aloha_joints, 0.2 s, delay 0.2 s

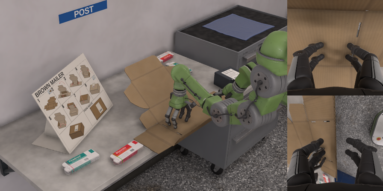R joints -32 -38 55 102 126 118 -11, 422 -56 97, 47 0 -88, -88 1 -47, 57, tips 18 -37 146, 18 36 146, -18 37 146, -18 -37 146. L joints -15 17 32 54 135 128 59, 570 69 18, 1 0 -100, 0 100 0, 60, tips 18 38 147, 18 -38 147, -18 -39 146, -18 38 147. Torso joints 746. Base. Camera -488 1392 1161, 60 -62 -51, -72 -70 0
[-0.256, 0.290, 0.564, 0.935, 2.350, 2.226, 1.033, 0.48, 0.018, 0.038, 0.147, 0.018, -0.038, 0.147, -0.018, -0.039, 0.146, -0.018, 0.038, 0.147, -0.564, -0.656, 0.968, 1.775, 2.196, 2.051, -0.190, 0.46, 0.018, -0.037, 0.146, 0.018, 0.036, 0.146, -0.018, 0.037, 0.146, -0.018, -0.037, 0.146, 0.746, 0.000, 0.000, 0.000]

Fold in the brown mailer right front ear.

[-0.255, 0.296, 0.546, 0.929, 2.364, 2.207, 1.044, 0.51, 0.019, 0.038, 0.147, 0.018, -0.042, 0.148, -0.018, -0.038, 0.147, -0.018, 0.035, 0.147, -0.376, -0.686, 0.978, 1.793, 2.294, 2.045, -0.346, 0.46, 0.018, -0.037, 0.146, 0.018, 0.037, 0.146, -0.018, 0.037, 0.146, -0.018, -0.037, 0.146, 0.746, 0.000, 0.000, 0.000]
